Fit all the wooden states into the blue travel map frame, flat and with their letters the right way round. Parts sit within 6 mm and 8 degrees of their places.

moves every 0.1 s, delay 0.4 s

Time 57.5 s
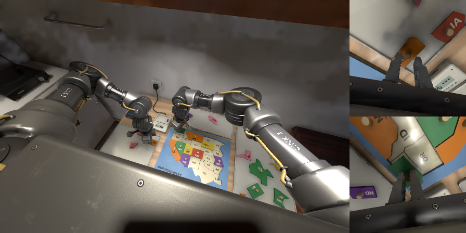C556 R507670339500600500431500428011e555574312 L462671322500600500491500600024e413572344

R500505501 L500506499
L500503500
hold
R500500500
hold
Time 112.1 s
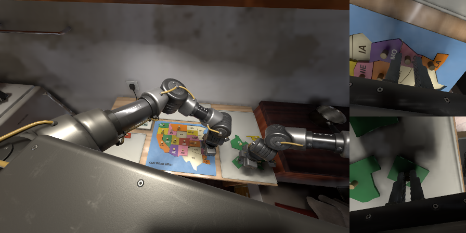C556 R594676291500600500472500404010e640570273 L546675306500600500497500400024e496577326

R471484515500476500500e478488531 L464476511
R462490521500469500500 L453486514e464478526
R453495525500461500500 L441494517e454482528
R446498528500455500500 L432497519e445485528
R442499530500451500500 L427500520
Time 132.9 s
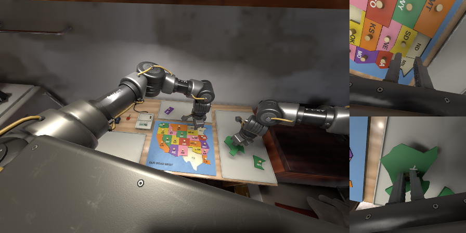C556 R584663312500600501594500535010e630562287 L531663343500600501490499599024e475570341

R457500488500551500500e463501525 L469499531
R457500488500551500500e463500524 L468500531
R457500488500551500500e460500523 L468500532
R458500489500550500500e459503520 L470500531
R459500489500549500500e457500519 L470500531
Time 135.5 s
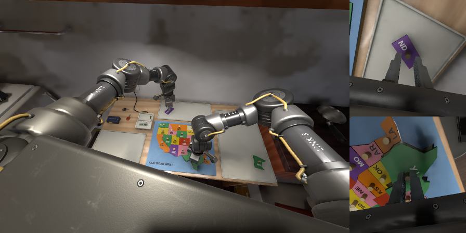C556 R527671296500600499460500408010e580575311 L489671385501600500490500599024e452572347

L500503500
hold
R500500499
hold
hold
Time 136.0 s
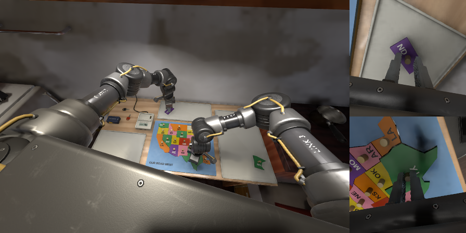C556 R527675296500600500460500408010e580578310 L489676385500600500490500599024e454575346

R500500500
R500500500500500500514 L500500500499500500476
hold
hold
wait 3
R500499500 L500498500
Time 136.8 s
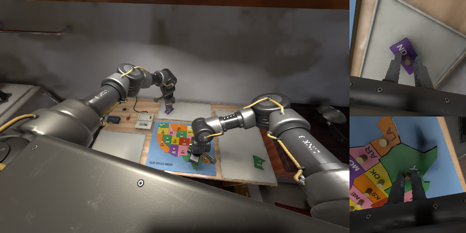C556 R527676296500600500460500408021e580578309 L489677385500600500490500599024e455575346

R500493500 L500492500
R500485500 L501483500
R503477499 L503475498500501500500
R509474499 L505472494500503500500
R520477499 L512475488500508500500
R531482499 L519480482500513501500
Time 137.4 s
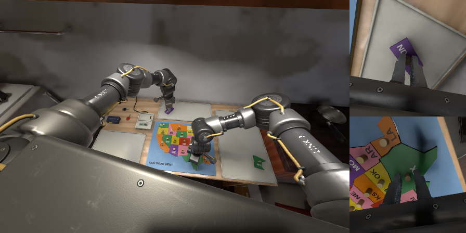C556 R527675296500600500460500408024e580578310 L489676385500600500490500599010e454575346

R545489497e545484491 L529487474500519501500e511486501
R557493496e556486484 L536493467500524500500e518489500
R568497496e568488474 L542497461500528500500
R574499495e576489464 L547499457499531500500
R578500495e578489454 L548500456500532500500
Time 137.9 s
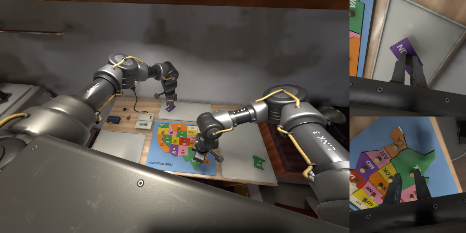C556 R534665296500600500460500408024e587570310 L493665382500600500499500600010e451567348

R579500495e574489446 L546502457500531500500
R578500495e568487441 L539505462500527500500
R577500495e560486438 L533508468499523500500
R576501495e551486438 L526511474499518499500
R571503496e540489443 L520511481500514499500
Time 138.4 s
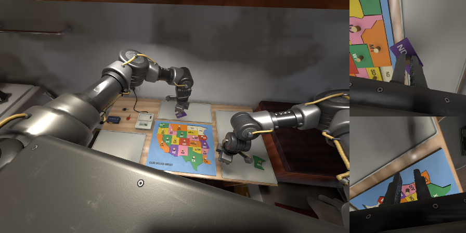C556 R565663294500600500460500408024e618564297 L513663364500600500543500590010e463563346

R563506496500500500500e529492452 L513509488500509500500
R554509497e520501460 L508507493500506500500
R543511497e514508467 L504504497
R533513498
R522511499
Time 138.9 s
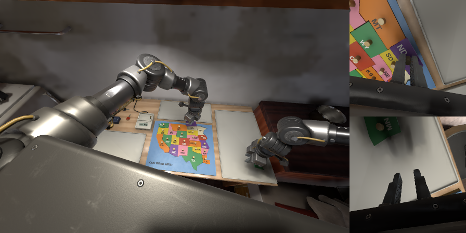C556 R601663292500600500460500408024e645558269 L528667349500600500572500569010e476565342

R513509500
R505504500
L499500500
hold
hold
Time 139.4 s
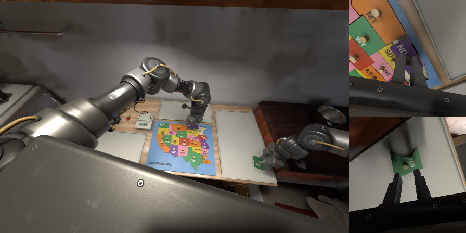C556 R621669291500600500460500409024e651560254 L530669347500600500576500565010e479566340

R499504500 L499505500
R499507500 L499510500
R499510500 L499513500
R500510500 L500511500
R500510500 L500509500
R500510500 L500508499
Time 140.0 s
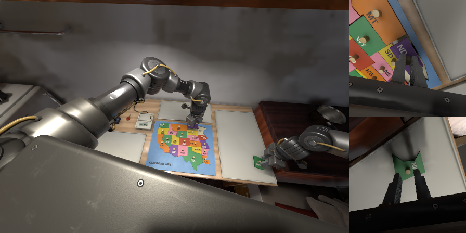C556 R622670291500600500460500409024e652561254 L530669347500600500576500565010e479567340

R500508500 L500506500
R500506500 L500505500
L500503500
hold
R500500500
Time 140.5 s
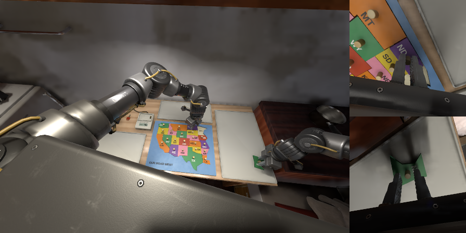C556 R622675291500600500460500409024e651564255 L530675347500600500576500565010e480571338

hold
hold
R500500500500500500476 L499500500500500500514
hold
hold
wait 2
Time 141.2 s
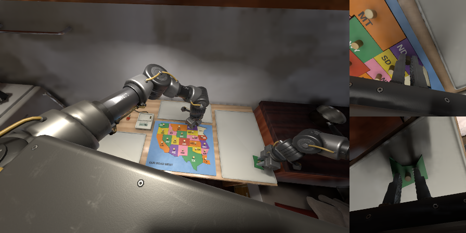C556 R622677291500600500460500409024e650565255 L530676347500600500576500565010e480572338

hold
R499495500 L500494500
R499488500 L500482500
R498479501 L499469500
R496473502 L495460501
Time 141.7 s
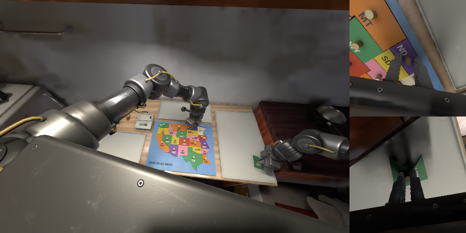C556 R622677291500600500460500409010e650565255 L530676347500600500576500565024e480572338

R488473507500499500500 L488461502
R479477513500498500500e495488517 L479466503
R468484521500497500500e487492532 L467477505
R459490528500497500500 L457486507
R449495534500496500500 L447494509e450487514
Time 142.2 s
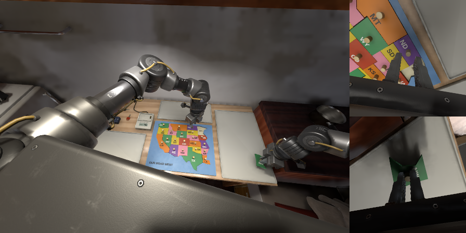C556 R621669291500600500460500408010e651562254 L529664347500600500576500565024e477565341

R441498539500495500500 L439498509
R437499541500495500500 L435500510
R435500542500495500500 L434500510
R435500542500495500500e447506553 L434500510
R436500542500495500500e443504549 L434500509e440493499
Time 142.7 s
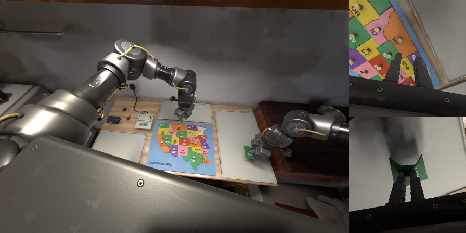C556 R603664303500600500465500406010e645559269 L510656350500600500576500565024e460556348

R437500542501495500500e441503544 L434500509e440492494
R440500540501495500500 L437499510e445491492
R445503536501495500500 L443500508
R451506532500496500500 L450500507
R460509526500497500500 L459499506
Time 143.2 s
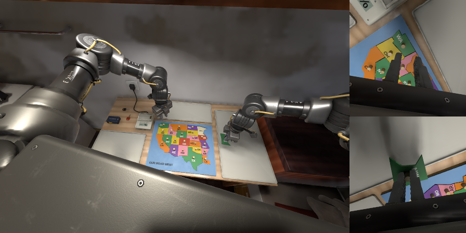C556 R576663321500600500472500404010e621562295 L482656354500600500576500565024e431553350

R469510521501497500500 L467499505
R479510515 L477500503
R487508509 L486500502
R494506504 L493500501
hold
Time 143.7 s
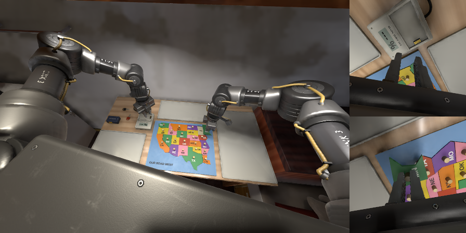C556 R549665339500600499479500402010e595565309 L455655359500600500576500565024e408550346

hold
hold
hold
hold
hold
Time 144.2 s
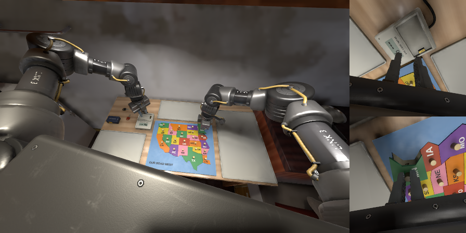C556 R544668342500600501480501402010e586568311 L449655359500600500576500565024e402550344

R501500500
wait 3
R500505499499499500500
R500510499
R499513499
R500512499
R500509500
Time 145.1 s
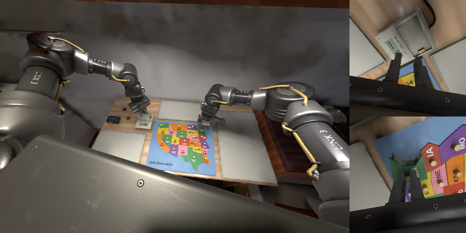C556 R544668342500600501480501402010e587568311 L449655359500600500576500565024e402550344

R500508500
R500506500
R500506499
R500503500
hold
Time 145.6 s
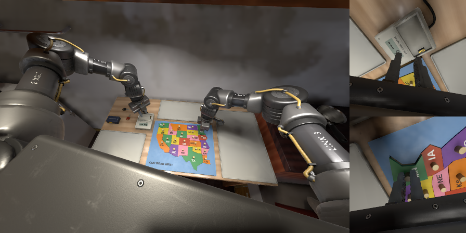C556 R544673342500600500481500402010e585571310 L449655359500600500576500565024e402550344

hold
R500500500501500500514
hold
hold
hold
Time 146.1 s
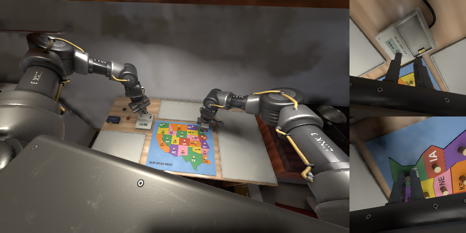C556 R544675342500600500481500402010e584573310 L449655359500600500576500565024e402550344

R500491500
R500476500e506481503
R501458498e510468505
R502446495
R504445489
R507454481
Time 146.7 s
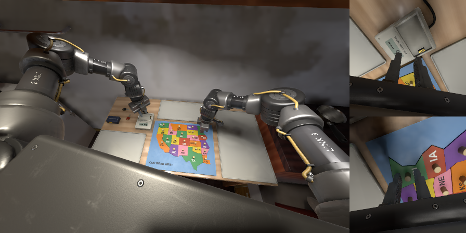C556 R544675342500600500481500402024e585573310 L449655359500600500576500565024e402550344

R512468470
R516481461
R520491452
R522497448e532491486
R522500448e528488487
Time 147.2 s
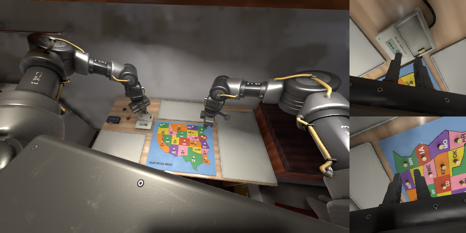C556 R546653338500600501481501402024e593557311 L449656359500600500576500565024e403550344

R519500453499500500500e522489489
R515500461
R512500470
R509501479
R506501486
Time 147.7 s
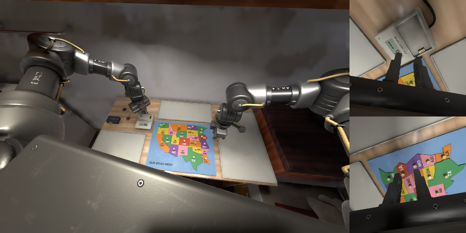C556 R555648317500600501481501402024e608552305 L449655359500600500576500565024e402550344

R503500493
hold
hold
R500500500
hold
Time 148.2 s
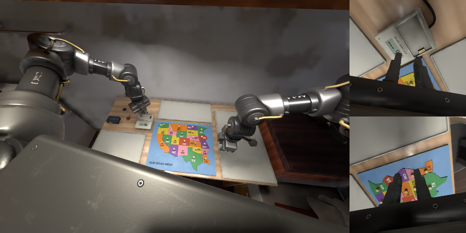C556 R560648303500600501481501402024e614552301 L449656359500600500576500565024e402550344

hold
hold
hold
hold
hold
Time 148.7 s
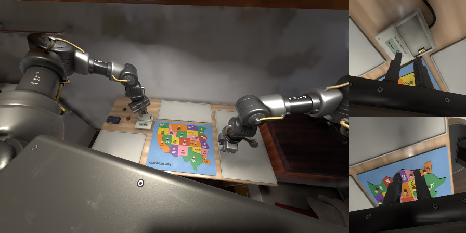C556 R560648303500600500481500402024e615552301 L449656359500600500576500565024e403550344

hold
hold
hold
hold
hold
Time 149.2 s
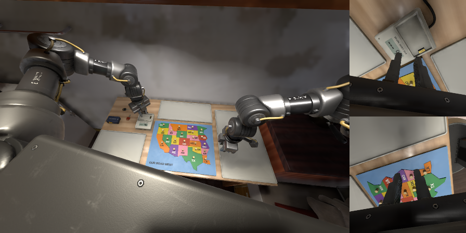C556 R560648303500600500481500402024e615552301 L449656359500600500576500565024e403550344

done
